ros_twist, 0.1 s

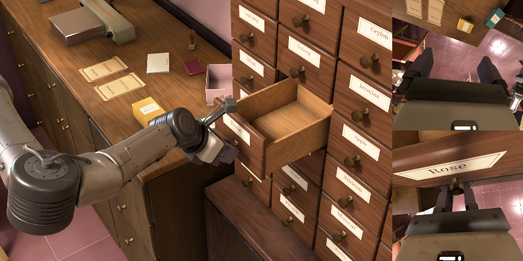R 414 -557 283, 70 -13 -71, -17 -98 0, 25. L 621 24 517, 0 0 -100, 0 -100 0, 94. Base. Camera -182 -1203 1079, 48 60 -64, 75 -66 -6

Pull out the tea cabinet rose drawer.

right_twist: {linear: {x: 0.000, y: 0.000, z: 0.000}, angular: {x: 0.00, y: 0.00, z: 0.00}}
right_gripper: {position: 0.050}
left_twist: {linear: {x: 0.000, y: 0.000, z: 0.000}, angular: {x: 0.00, y: 0.00, z: 0.00}}
left_gripper: {position: 0.094}
cmd_vel: {linear: {x: 0.000, y: 0.000}, angular: {z: 0.00}}
